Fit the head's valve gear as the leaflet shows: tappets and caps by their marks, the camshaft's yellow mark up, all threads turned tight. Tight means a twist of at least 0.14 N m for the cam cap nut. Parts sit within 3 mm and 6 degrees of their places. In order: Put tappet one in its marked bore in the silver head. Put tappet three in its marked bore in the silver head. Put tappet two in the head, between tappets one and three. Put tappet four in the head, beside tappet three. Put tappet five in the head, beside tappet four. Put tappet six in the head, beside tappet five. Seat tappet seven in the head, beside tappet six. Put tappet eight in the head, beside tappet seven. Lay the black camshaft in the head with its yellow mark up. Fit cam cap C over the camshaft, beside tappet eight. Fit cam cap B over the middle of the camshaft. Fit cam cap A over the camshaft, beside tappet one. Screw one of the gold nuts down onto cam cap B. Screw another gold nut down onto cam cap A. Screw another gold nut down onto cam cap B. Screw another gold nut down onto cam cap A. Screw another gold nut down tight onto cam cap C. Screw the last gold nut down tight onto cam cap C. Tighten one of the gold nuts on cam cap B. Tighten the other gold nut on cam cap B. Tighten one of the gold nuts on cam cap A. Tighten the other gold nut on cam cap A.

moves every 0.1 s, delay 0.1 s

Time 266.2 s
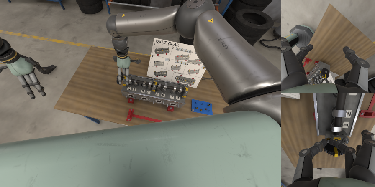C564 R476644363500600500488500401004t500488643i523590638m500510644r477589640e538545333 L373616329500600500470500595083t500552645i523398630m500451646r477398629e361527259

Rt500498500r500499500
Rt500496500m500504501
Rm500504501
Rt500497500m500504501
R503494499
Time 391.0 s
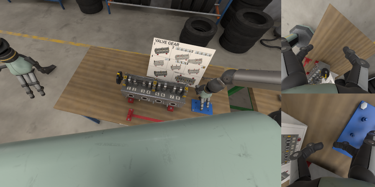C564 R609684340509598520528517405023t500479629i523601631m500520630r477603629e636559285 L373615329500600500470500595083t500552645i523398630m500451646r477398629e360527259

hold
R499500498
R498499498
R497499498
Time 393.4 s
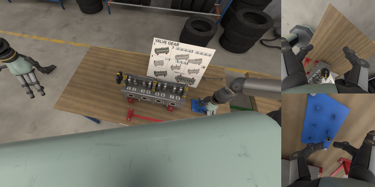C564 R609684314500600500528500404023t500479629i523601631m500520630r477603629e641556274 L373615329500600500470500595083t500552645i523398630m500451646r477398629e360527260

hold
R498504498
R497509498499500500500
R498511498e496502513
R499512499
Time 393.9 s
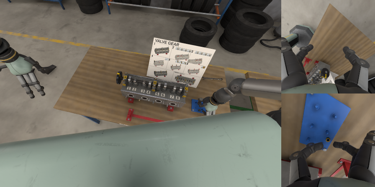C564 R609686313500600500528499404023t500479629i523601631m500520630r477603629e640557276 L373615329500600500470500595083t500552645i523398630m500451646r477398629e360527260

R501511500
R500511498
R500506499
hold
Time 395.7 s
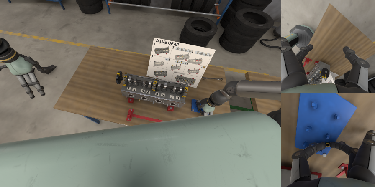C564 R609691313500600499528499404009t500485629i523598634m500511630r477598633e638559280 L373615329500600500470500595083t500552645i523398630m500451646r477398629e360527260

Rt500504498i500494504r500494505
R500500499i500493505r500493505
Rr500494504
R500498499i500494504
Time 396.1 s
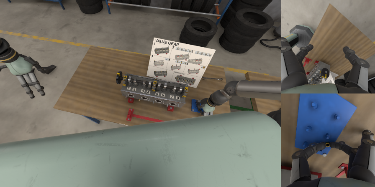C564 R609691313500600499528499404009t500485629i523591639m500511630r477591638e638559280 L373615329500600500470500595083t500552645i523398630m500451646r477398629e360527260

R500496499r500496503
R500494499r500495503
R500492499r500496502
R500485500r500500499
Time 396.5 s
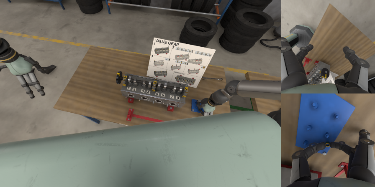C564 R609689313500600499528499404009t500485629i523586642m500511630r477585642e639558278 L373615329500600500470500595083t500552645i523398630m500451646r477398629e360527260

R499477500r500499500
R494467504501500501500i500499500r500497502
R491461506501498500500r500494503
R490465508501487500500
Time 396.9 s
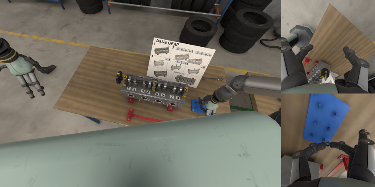C564 R607678315499600500528500404009t500485629i523585642m500511630r477584643e641555273 L373615329500600500470500595083t500552645i523398630m500451646r477398629e360527260

R489472509500475500500i500497502r500498501
R484471512500469500500i500495502r500498501
R480466515500466500500
R478464516500465500500
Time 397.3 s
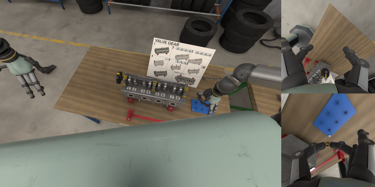C564 R601665319500600501561501421009t500485629i523581644m500511630r477580645e641552272 L373615329500600500470500595083t500552645i523398630m500451646r477398629e360527260

R478465516500466500500i500497501r500499500
R480467516500467500500
R480470515500467500500
R477471517500466499500
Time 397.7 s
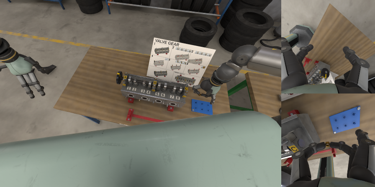C564 R592650327499600500592501461009t500485629i523578645m500511630r477578645e640551278 L373615329500600500470500595083t500552645i523398630m500451646r477398629e361527260

R474472520500466499500
R474476519500466500500e486491530
R478480517500467500500e486486526
R480485515500469500500e485481526
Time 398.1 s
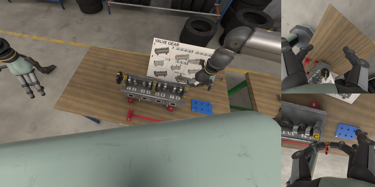C564 R580638336500600500598500519009t500485629i523578645m500511630r477578645e633546292 L373615329500600500470500595083t500552645i523398630m500451646r477398629e361527259

R481491514500472500500e484483525
R486501510500482500500
R493509505500492500500
R498507501
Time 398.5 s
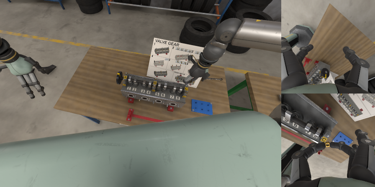C564 R574637341500600500589500545009t500485629i523578645m500511630r477578645e629542299 L373616329500600500470500595083t500552645i523398630m500451646r477398629e361528259

R500502499
hold
hold
R500500499
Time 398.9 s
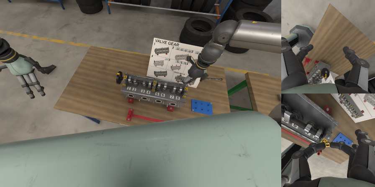C564 R573639341500600500589500546009t500485629i523578645m500511630r477578645e628543300 L373615329500600500470500595083t500552645i523398630m500451646r477398629e360528259

R500502500
R501504501
R501504501
R501504501
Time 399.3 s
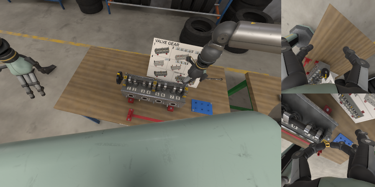C564 R573640341500600500589500546009t500485629i523578645m500511630r477578645e628543300 L373615329500600500470500595083t500552645i523398630m500451646r477398629e361528259

R501505500
R500505500
R500505500
R500504501
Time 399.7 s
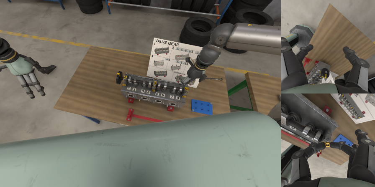C564 R573642342500600500589500546009t500485629i523578645m500511630r477578645e627544301 L373615329500600500470500595083t500552645i523398630m500451646r477398629e360528259

R501504500
R501505499
R500505499
R500505499
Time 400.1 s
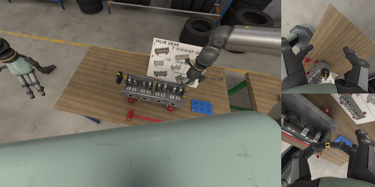C564 R574645342500600500589500546009t500485629i523578645m500511630r477578645e627545301 L373615329500600500470500595083t500552645i523398630m500451646r477398629e361528259

R500505499t500503499i500501500m500495498
R500504499t500502500i500504498m500497499r500504498
Ri500508496r500507496
R500500499t500502499i500509495r500509495
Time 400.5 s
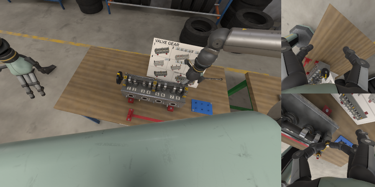C564 R573647342500600500589500546007t500485629i523580644m500510630r477580644e627546302 L373615329500600500470500595083t500552645i523398630m500451646r477398629e360528259

Ri500508496m500497499r500508496
Ri500506497r500506497
hold
R500498499
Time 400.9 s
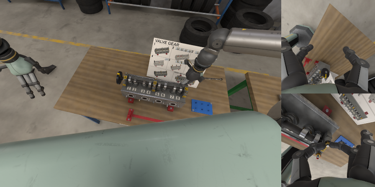C564 R573647342500600500589500546007t500485629i523589639m500510630r477589639e627546302 L373615329500600500470500595083t500552645i523398630m500451646r477398629e361528259

R501496499
R501494499
R500494499
R500494499
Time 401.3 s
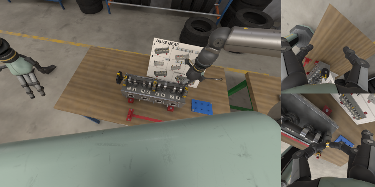C564 R573645342500600500589500546007t500485629i523590639m500510630r477589639e627545301 L373615329500600500470500595083t500552645i523398630m500451646r477398629e360528259

R501492499
R501484499i500501499r500501499
R502478498499502500500
R510482495499511500500
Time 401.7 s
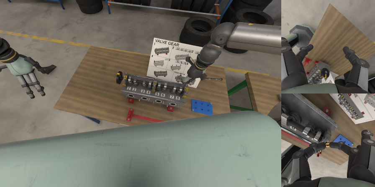C564 R574640342500600500589500545007t500485629i523590639m500510630r477590639e628544300 L373615329500600500470500595083t500552645i523398630m500451646r477398629e360528259

R519492492500523500500
R523503491500531500500
R523512491500534500500
R525519490500535500500e509505483
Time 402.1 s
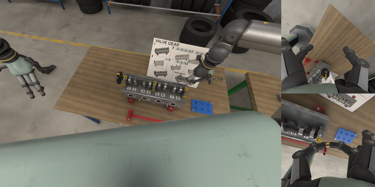C564 R581638340500600500599500511007t500485629i523591638m500510630r477590638e632544294 L373615329500600500470500595083t500552645i523398630m500451646r477398629e360528259

R526522490500535500500t500503499i500498502m500495498r500498501
R524522490500535500500i500496503m500495497r500496502
R522522490500536500500t500503498i500494503m500494497r500495503
R523524490500536500500t500504498i500496502r500495503
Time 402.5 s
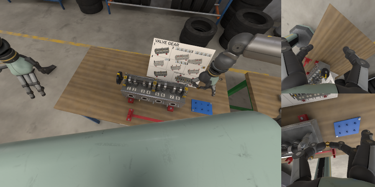C564 R592648335499600499591500458007t500485629i523589640m500510630r477588639e636547286 L373616329500600500470500595083t500552645i523398630m500451646r477398629e360528259

R524526490500535499500i500496502r500495503
R524527490500535499500i500494503m500493497r500495503
R524527490500535500500r500494503
R524527489500535500500i500494503
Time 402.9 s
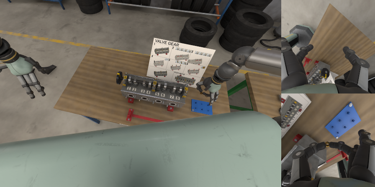C564 R603660332500600499556500417006t500485629i523583643m500510631r477582643e639551280 L373616329500600500470500595083t500552645i523398630m500451646r477398629e360528260

R524527489500535500500
R524527490500536500500
R523526490500535500500
R518523492500529499500
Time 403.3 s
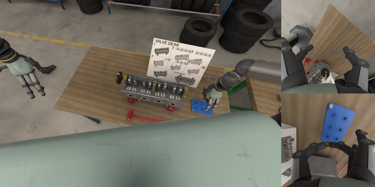C564 R613672328499600499506499400006t500485629i523578645m500510631r477579644e640553277 L373616329500600500470500595083t500552645i523398630m500451646r477398629e360528260

R513521494500522499500
R507520497501512500500
R504518497m500494497
R502511497500500500500t500503498i500503498m500496497r500503499e497502509
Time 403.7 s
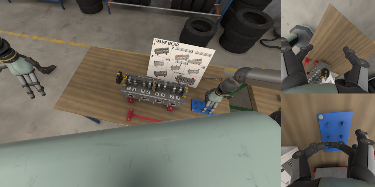C564 R618682326499600500479500402006t500485629i523578645m500510631r477579644e639556278 L373616329500600500470500595083t500552645i523398630m500451646r477398629e360528260

Ri500507496m500497498r500507497
Ri500509495r500508496
Ri500508496r500507496
R500500498i500506497m500496498r500505497e498497506 Le500497503
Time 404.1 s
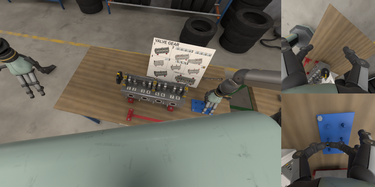C564 R619683325499600500479499402007t500485629i523585641m500510631r477585642e639555279 L373615329500600500470500595083t500552645i523398630m500451646r477398629e360527259

R502505497e497499506
R503509496t500502499i500502499r500503498e498503503
R502509496
R501506499
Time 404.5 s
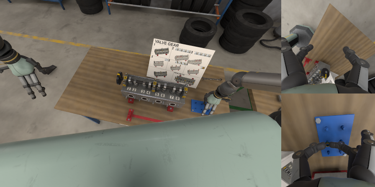C564 R620688324500600499479499402007t500485629i523590639m500510631r477589639e638557280 L373617329500600500470500595083t500552645i523398630m500451646r477398629e360528260

R500505499
R500504499
R500504499
R500505499
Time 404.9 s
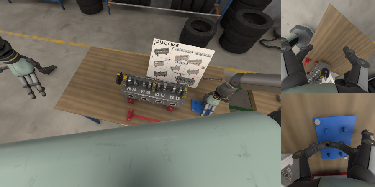C564 R620690324500600500479500402007t500485629i523590639m500510631r477590638e637558282 L373617329500600500470500595083t500552645i523398630m500451646r477398629e360528260

hold
hold
hold
hold
R501500498
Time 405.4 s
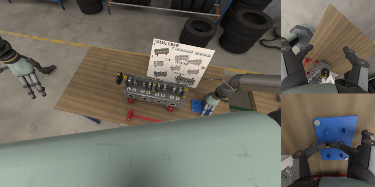C564 R620691324500600500479500402007t500485629i523590639m500510631r477590638e637559282 L373617329500600500470500595083t500552645i523398630m500451646r477398629e360528260

R502501498
R503501498
R503500499
R504500499
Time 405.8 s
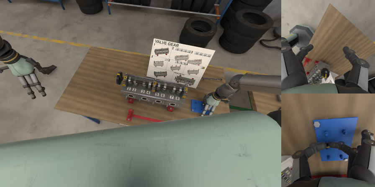C564 R621692324500600500479500402007t500485629i523590639m500510631r477590638e637559282 L373617329500600500470500595083t500552645i523398630m500451646r477398629e360528260

R504500498
R504500498
R504500498
R504500499
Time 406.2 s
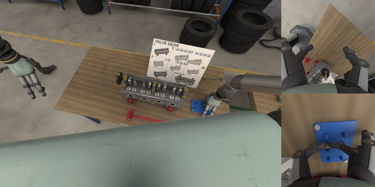C564 R622692323500600500479500402006t500485629i523590639m500510631r477590638e637559282 L373617329500600500470500595083t500552645i523398630m500451646r477398629e360528260

R504500499
R504501498t500502500i500512490m500502501r500511492
R504501498
Rr500510492
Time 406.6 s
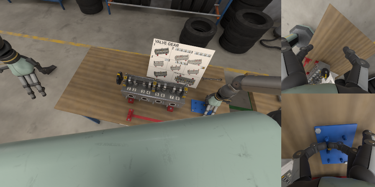C564 R624693323500600500479500402002t500487629i523595635m500507629r477595635e637559281 L373617329500600500470500595083t500552645i523398630m500451646r477398629e360528260

Ri500504497m500502501
Ri500502499
R500497499t500498500m500503500
R500489499t500494500m500506500
